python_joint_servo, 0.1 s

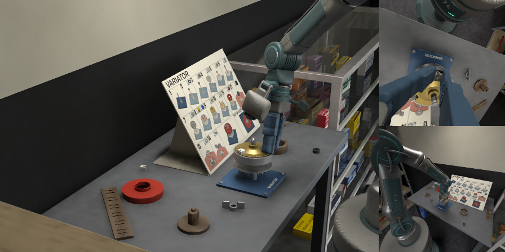R joints 3 6 130 19 50 -33, 387 44 112, -6 25 -96, -27 93 26, 14. Torso joints 92. Base. Camera -420 1112 719, 67 -64 -38, -70 -72 -1
arm.servo_j([0.053, 0.111, 2.272, 0.337, 0.864, -0.570])
arm.gripper.move(0.014)
torso.move(0.092)
base.move(0.000, 0.000, 0.000)

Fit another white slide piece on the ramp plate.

arm.gripper.move(0.030)
